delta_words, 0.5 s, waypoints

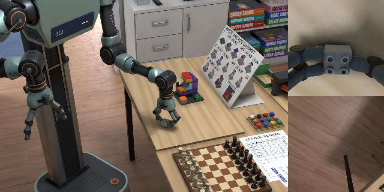R -365 782 1056, 0 100 0, 64 0 77, 126, tips 0 -75 146, 12 74 147, -12 74 147. L 65 1080 1442, 0 100 0, -83 0 56, 26, tips 0 23 129, 12 -20 130, -12 -20 130. Base. Camera 1107, -2 54 84, 100 3 0

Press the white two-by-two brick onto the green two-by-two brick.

R right 0i500500500m500500500 L right 45 up 36 away 56 ccw 14 close 15t500486493i500512496m500512495 B500500500
